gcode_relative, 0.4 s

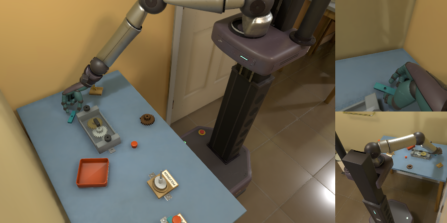R 675 -324 31, 33 37 -87, 74 -67 0, 15, tips 15 25 124, 16 67 125, 6 43 74, -10 40 66, -21 39 59. Base. Camera 834 506 899, -43 -51 -74, -80 59 6

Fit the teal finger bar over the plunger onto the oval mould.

G91 G1 X3.9 Y4.2 Z-9.8 A0.0 B0.0 C0.0 S7.8
M100 (thumb) 0.2 3.7 0.8
M100 (index) 0.2 -2.5 0.7
M100 (middle) 0.1 -0.3 1.2
M100 (ring) 1.1 0.4 0.8
